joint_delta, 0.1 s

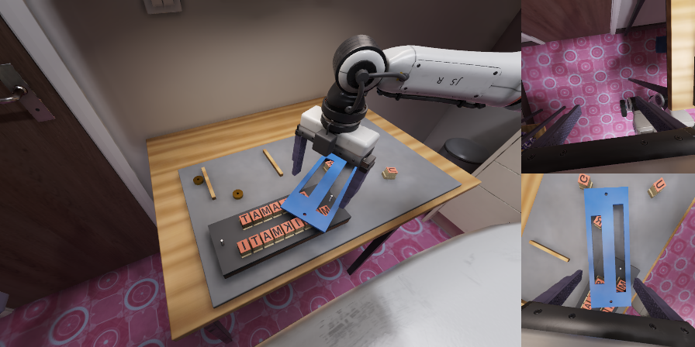R joints 100 69 -94 125 -84 92 127, 364 -286 94, 0 0 -100, -95 -32 0, 121. L joints 65 71 -44 123 96 -112 51, 350 330 140, 0 0 -100, 0 -100 0, 128. Torso joints 293. Base. Head -25 47. Camera 142 -34 461, 62 -29 -73, -42 -91 0

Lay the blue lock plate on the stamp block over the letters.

R486531501445486502347500 L500500500500500500499500 B500500500 E501500
